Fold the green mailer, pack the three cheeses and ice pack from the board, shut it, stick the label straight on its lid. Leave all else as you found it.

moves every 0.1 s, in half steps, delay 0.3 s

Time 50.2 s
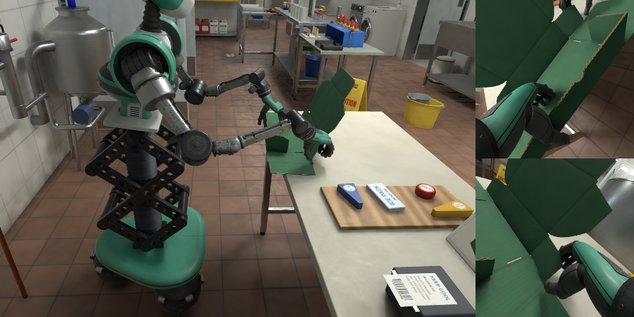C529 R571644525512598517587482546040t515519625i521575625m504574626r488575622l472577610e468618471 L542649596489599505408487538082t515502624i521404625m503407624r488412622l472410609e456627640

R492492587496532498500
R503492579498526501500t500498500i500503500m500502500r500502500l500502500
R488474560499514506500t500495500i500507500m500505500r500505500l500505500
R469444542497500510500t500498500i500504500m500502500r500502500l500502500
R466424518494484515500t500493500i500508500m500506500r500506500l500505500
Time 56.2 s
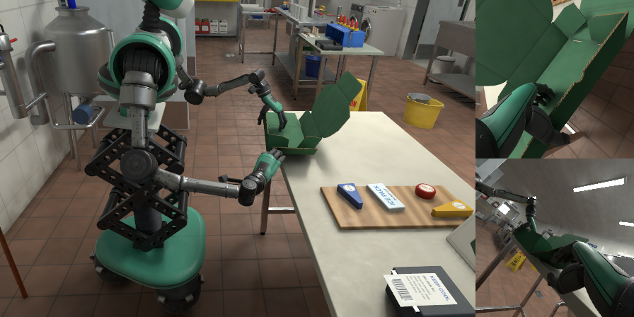C529 R534649510532560574522420555027t517535621i521574625m504581625r488590622l473591608e436626465 L542650596489599505408488538082t515502624i521403624m503406624r488412622l472410609e456627641

R516464518481474505500t500503500i500497500m500498500r500497500l500497501
R514458525481484505500i500495500m500496500r500495500l500495501
R512450536481492505500m500495500r500495500e524472479
R509444551482498503500t500505500i500499500m500499500l500497500
R509442561484504502500t500514499i500494500m500498500r500498500
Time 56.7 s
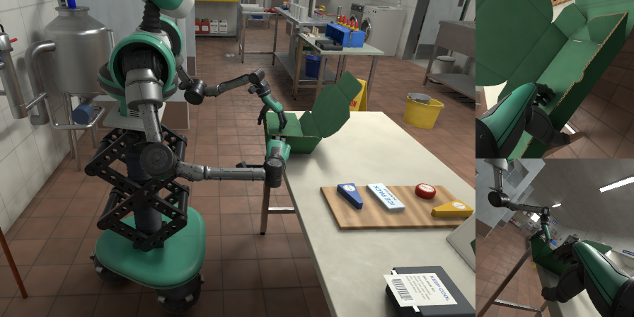C529 R536639513510572569510431571061t515510624i521585626m504586626r488586622l473588610e451619461 L542650596489599505408488538082t515502624i521403624m503407624r488412622l472410609e456627641

R505446569487518503500t500499500i500499500m499500500
R502454572488530501500t500493500i500503500m500503500r500502500l500503500
R497474568493538500500m500505500r500503500
R495490562498538501500
R490498556501538502500i500503500
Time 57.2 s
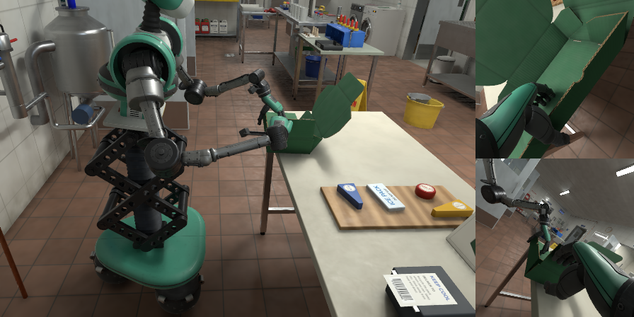C529 R538626528514581556519442579053t515514624i521582626m504582625r488583622l473586610e452614456 L542650596489599505408487538082t515502624i521403624m503407624r488412622l472410609e456627641

R488502553502538499500i500504500l499501499
R485510552503538498500
R485520552506536495500i501505500m500499500l500500499
R490526553508534494500i501505500
R499530548508530494500i502504500l500500501
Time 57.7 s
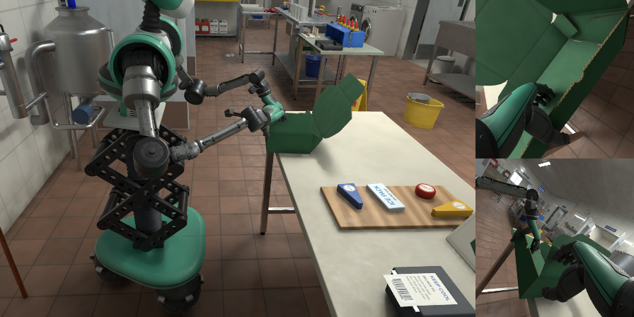C529 R535625542532582547545443568061t515509624i520583625m504586625r488586622l472588609e445613452 L542649596489599505408487538082t515502624i521403624m503407624r488412622l472410609e456627640

R510526535503520498500
R516520521498510501500
R515512509497504502500i501500500
R508510504i500498500
hold
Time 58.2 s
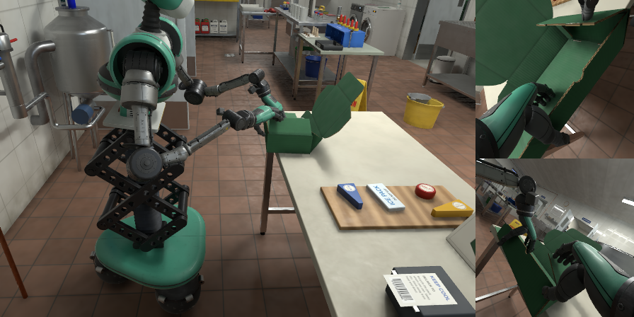C529 R535630552545578543556437554063t515509624i522589625m504585625r488586622l472589609e437626466 L542649596489599505408487538082t515502624i521403624m503406624r488412622l472410609e456627640

Ri500497500
Ri500496500 L494522502
L493512498
Ri500495500 L491496492i500503501
L485472491t500501500i500500501m501499501r500496500l500497499
Ri499495500 L484446495r500494500l500495498
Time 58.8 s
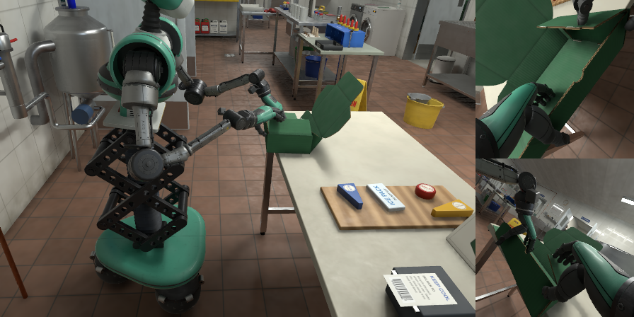C529 R536630552546578543556437554063t515509624i522588625m504585625r488586622l472588610e437627467 L542649596488599506408487538082t515502624i521404625m503405624r488412622l472410609e456627640

Ri499495500 L488418501t500507500i500493500m501492500r500487500l500491496
Ri499494501 L494406502t500510499i500493500m500489500r500489500l501492496
L501408504i500493499r500491500l500492496
L508418507500500500500i500496499m500495500r500494499l499493496
L521432514496502495500l499493497
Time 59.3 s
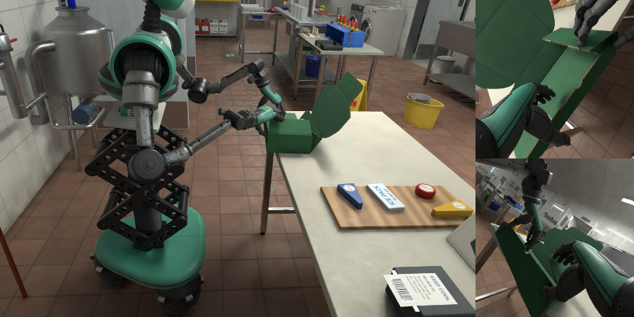C529 R536630552546578543556437554062t515509624i521587625m504585625r488586622l472588610e437627467 L539634595485599507409483538095t515509624i521398625m504398625r488399622l473403606e462624640

Ri500495500 L537442525495502491500
L557448537493504485500r500499500
Ri500494500 L571450546490506480500
L582454553488506474500
Ri500494499 L585458558486506473500
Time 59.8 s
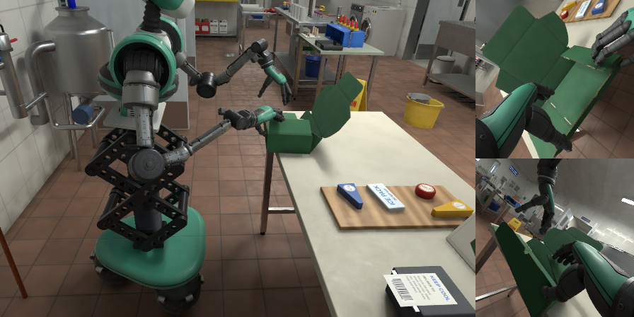C529 R536630552546578543556437554062t515509624i521586626m504585625r488586622l472588610e437627467 L546616600491600504409490540096t515512623i521395624m504394625r488393621l472396602e471617640

L589462560488506471500
L588464558488506471500
L582470553488504474500
Ri500495500 L572474548489504476500
L557482537493504480500
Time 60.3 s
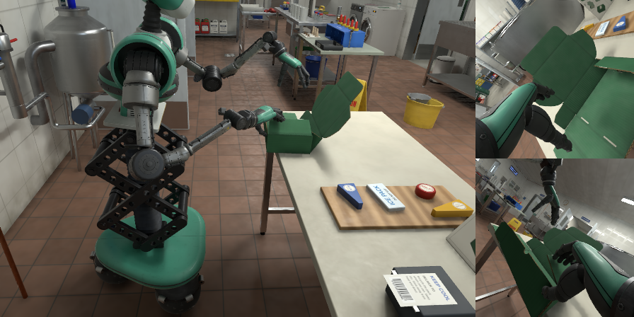C529 R536630552546578543556437554062t515509624i521585625m504585625r488586622l472588610e437627467 L569605614514599492412516545096t515512623i521395624m504394625r488393621l472396602e476610644

Rt499499500 L540488525495502486500
L520494513497500492500
Ri500496501 L508498504
hold
hold
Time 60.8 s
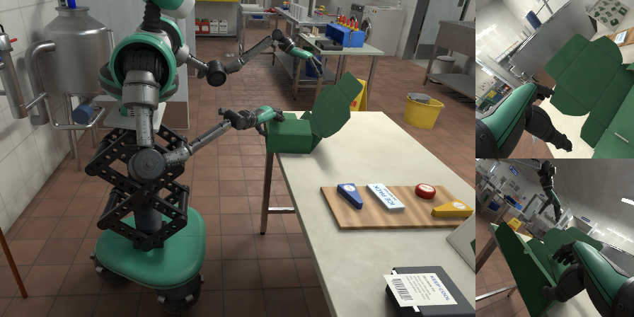C529 R536630552546578543556437554062t515508624i521585625m504585625r488586622l472588610e437627467 L583600623527595485416531545096t515512623i521395624m504394625r488393621l472396602e479605644

hold
Ri501496500
L497500500
L496500498
hold
Rt500501500
hold
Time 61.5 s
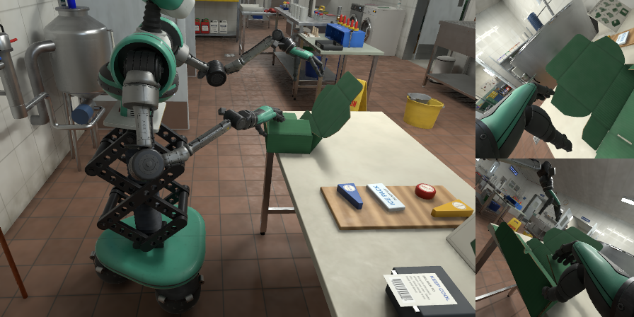C529 R536630552546578543556437554062t515508624i521585626m504585625r488586622l472588610e437627467 L582601622528595485416531545096t515512623i521395624m504394625r488393621l472396602e478606644

Ri500497499
L520506503498500497500
R502506499 L560520506493500488500
L585536508489500483500
L580550509491500485500
L558560506494500489500
Ri500497501 L531570504
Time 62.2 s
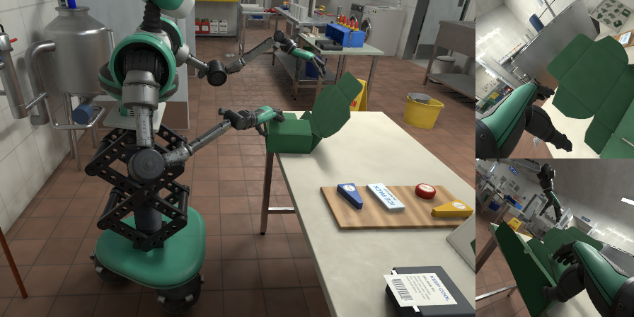C529 R536630552546578543556437554062t515508624i521585625m504585625r488586622l472588610e437627467 L590603623532593482418537544096t515512623i521395624m504394625r488393621l472396602e481603641

L503562500
L474526500503498500500
L450494498505500506500
L432484494507500512500
L425480492509500515500i502503501
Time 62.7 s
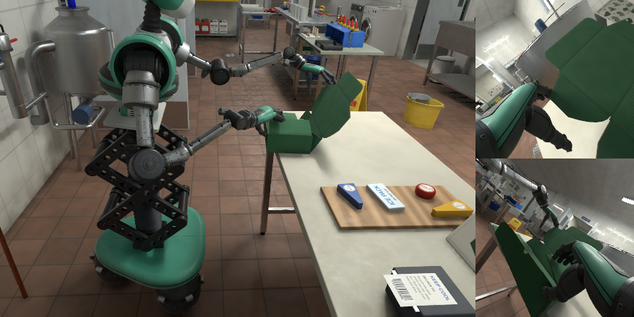C529 R536630552546578543556437554062t515508624i521584626m504585625r488586622l472588610e437627467 L599617624538590479421544543096t515512623i520392623m504394625r488393621l472396602e481605639

R503504498i500501500 L426480489511502517500i502504502
L431480490508502517500i502503501
L435482487509502518500
R503502500t499501501i500501500 L440480488508500517500i501500500e490506507
L450480491508500514500i501499500
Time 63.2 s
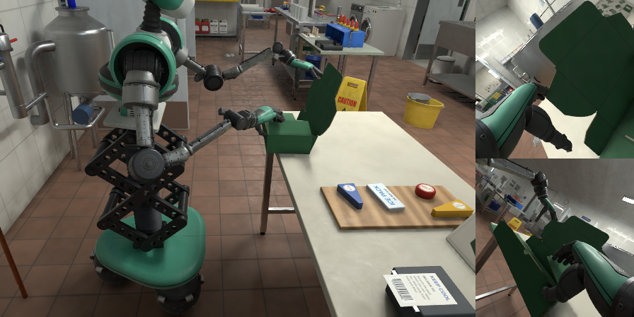C529 R536631552545578543557438554062t515508624i521583626m504585625r488586622l472588610e437627467 L582612623529594485417533545096t515513623i521395625m504394625r488393621l472396602e474611644

L464486492506500511500i500499500
R501502502498500504500 L481494495i500499500
R504504505492500509500t500502500i500498500m500499500r500496500l500498500 L492498496
R508506507485500517500t501507500i500495500m500497500r500494500l500494500
R509506508477500523500t501508499
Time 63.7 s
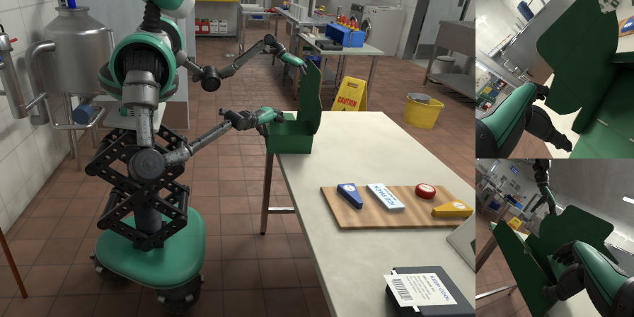C529 R536631552545579542557438554062t515509625i521585626m504585625r488586622l472588610e438627467 L569607621519598491414521546096t515513623i522395624m504394625r488393621l472396602e472612646

R509506508474500528500t500505500r500496500l500496499 Li500499499
R509508508472500529500t500505499i500495499m500497499r500496500l500496499
R508510507472500529500t500505499i500495499m500495499r500495500l500495500 Li499498499
R508510507472500529500t500507499i500494500m500495500r500495500l500496500 Li499496499
R508512507472500529500t500504499i500497500m500495500r500496500l500496500 Li500495498
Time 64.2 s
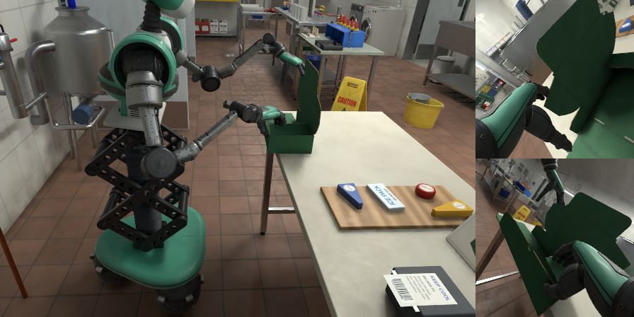C529 R538633553529591528566460563053t516514625i521581626m504582625r488579622l472581609e451627472 L569607620518598490414520546096t515513623i522397625m504394625r488393621l472396602e472612646

R508512507474500528500t499502500m500496500r500496500l500497500
R505510506480500523500i500499500m500497500r500496500l500496500 Li500499500
R502506503487500515500
R500506500493500508500r500497500 Li500501501
R500504500t500501500l500499500
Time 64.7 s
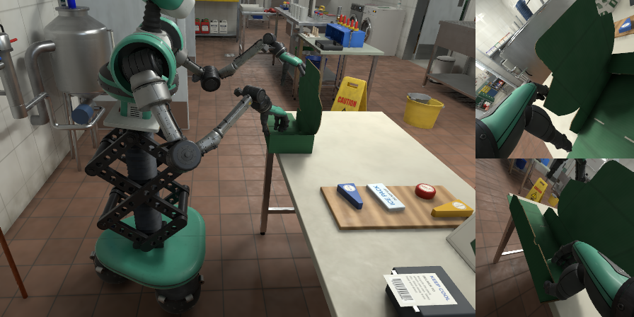C529 R539636554505600504572493569043t516518624i521575625m504576625r488573622l472575609e467624480 L569607620518598491414520546096t515512623i521393624m504394625r488393621l472396602e472612646

Li500502501
hold
Rt499500500
R497504492501496502500t499499500i500501500m500501500r500499500l500501500
R491504479501486502500t499495501i500506501m500506501r500506500l501505501 Li500499500
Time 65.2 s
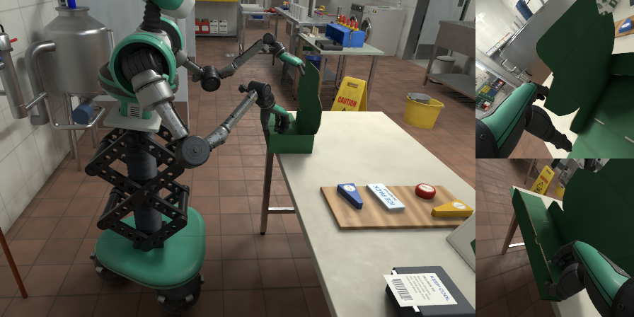C529 R539636554501600500572500569042t516517624i521574625m504575625r488572622l472572609e470623481 L569607620518598490414520546096t515512623i521395624m504394625r488393621l472396602e472612646

R491504469500476500500t499490500i500512500m500512500r500512500l500516500
R493504465500470500500t500489500i500513500m500513500r500516500l500517499
R501506469500466500500r500514500
R506510475500464500500r499511500
R511512481500464500500t500506500i500493500m500493500r499494500l500493500
R514512489503462500500t500510500i500488500m500488500r500489500l500493501
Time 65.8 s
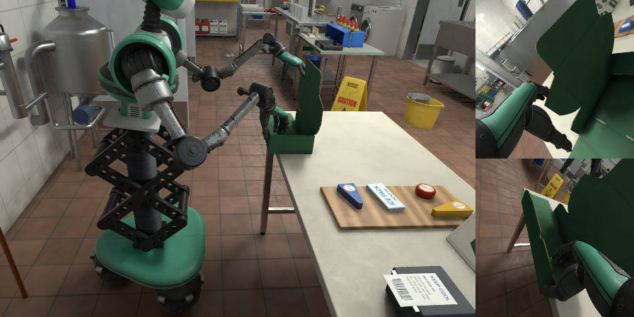C529 R537636548501600500559500581065t515507625i521587625m504587625r488586622l472589609e468620475 L569607620518598490414520546096t515512623i521395625m504394625r488393621l472396602e472612646

R518512497503462500500t500503500i500499500m500499500r500492500l500497500
R520514500504464499500t501516499i500495500m500498500r500496500l500499500
R518516501503464498500t500509499i500499500m500501500
R513522500502462499500t500504500i500500499r500499500
R508528501502462499500t500505500i500497500m500494500r500499500l500495500
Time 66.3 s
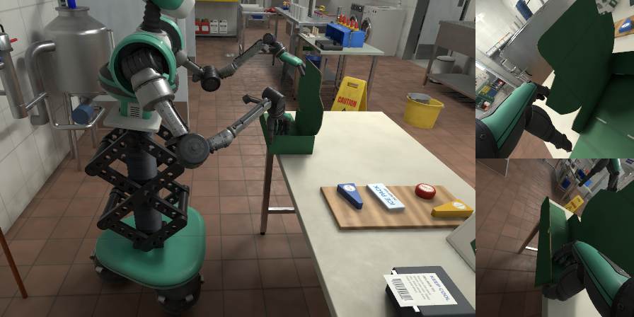C529 R540639545500600502529498596058t515510625i521582626m504584625r487583622l472584609e473617475 L569607620518598490414520546096t515512623i521395625m504394625r488393621l472396602e472612646

R505536504500462500500i500496500r500499500l500494500
R503534500500470500500t500505499i500495500 Li501498499
R500524500501484502500t500507499i500495500r500499500l500496500
R500516497501496504500t500509499m500497500r500499500
R501510494502500506500t500510499i500495500m500497500l500497500 Li500496499
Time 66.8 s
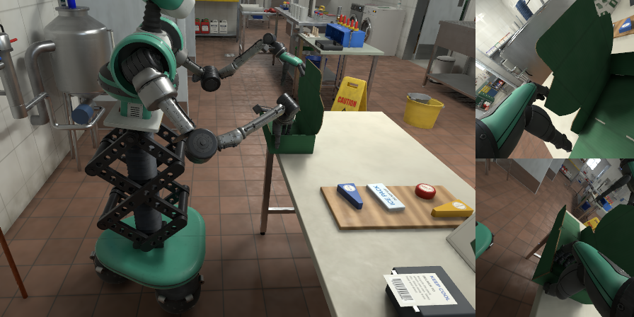C529 R543645546500600503496497600047t516517625i521578625m504579625r487581622l472578609e478615480 L569607620518598490414520546096t515512623i521395625m504394625r488393621l472396602e472612646

R501508492502500506500t500511498i500495499m500496499r500498500l500498500 Li500495498
R501506492503500508500t500511498i500493499m500496499l500497500
R502504493505500509500t501510498i500492499m500496499r500498500l500497500 Li500499500
R501502492509500511500t501510499i500492499m500496500r500498500 Li500501501
R503502490513500510500t501510498i500492498m500496500r500498500l500498500
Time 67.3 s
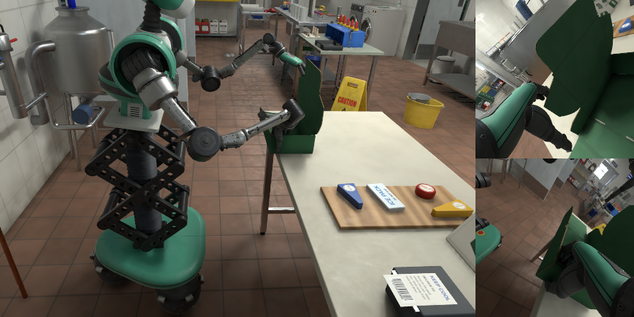C529 R543648544496600505492495600036t515524624i521574625m504575625r487580622l472574609e479615481 L569608620518598490414520546096t515513623i521393624m504394625r488393621l472396602e472612646

R501502492513500510500t500510498i500491498m500496500r500498500l500497500
R502502493509498508500t500510498i500489498m500495499r500497500l500497500
Rt501511498m500494499
Rt501512497i499488498m500494499r500497499l501498500
Rt501514496i499487497m500493499r500497499l501498500
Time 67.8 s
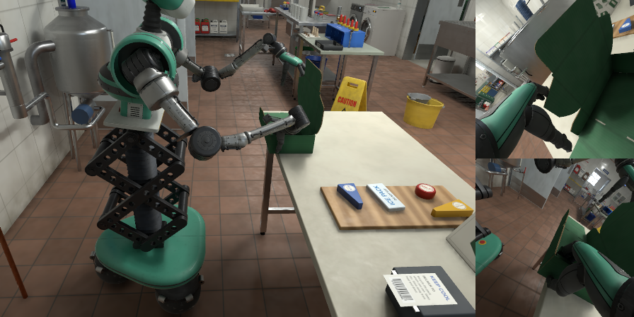C529 R543648543486598513492486599025t515531623i521570625m504571625r487577622l472570609e480615482 L569607620518598490414520546096t515512623i521396625m504394625r488393621l472396602e472612646

Rt501516495i499486496m500493498l500497500
Rt501517495i499485496m500492498r500498500
Rt502519494i500485496r500498500l500499500
Rt502520493i500484495m500492497l501498500
hold
Rt502522492i499483495m500491497r500498500
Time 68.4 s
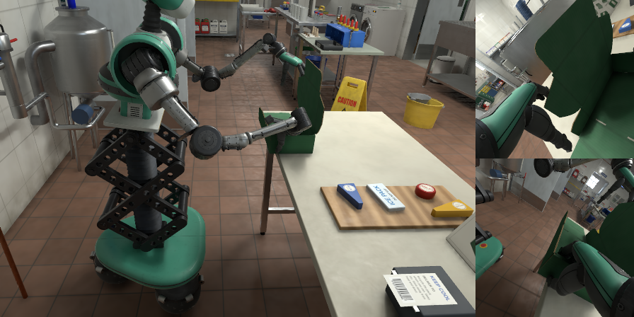C529 R543648542485598514492485598023t515531623i521568625m504569625r487572621l472567609e480615482 L569607620518598490414520546096t515512623i521396625m504394625r488393621l472396602e472612646

hold
Rt502524491i499482495m500491497r500498500
Rt502525491r500497500
R499502498503502500500
Rt503526490i499482494m500491497r500497500l500498499
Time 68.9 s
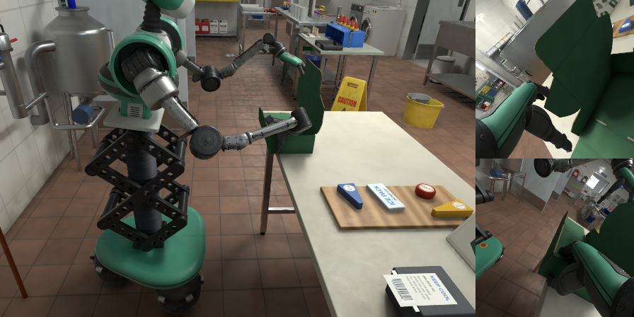C529 R543648542485598514491485598021t516531623i521567625m504568625r488569621l473566609e480615482 L569607620518598490414520546096t515512623i521396625m504394625r488393621l472396602e472612646

R500502500504500502500t503528488i499480493m500489496r500497500
R502502499505500504500
R502502499508500504500t504528488i499481493m501490497r500497499 Li500498499
R500502497507500502500t504527488i499481493m501491497r500497499 Li500497499
R500500497507500502500t503522491i500483494r500498500
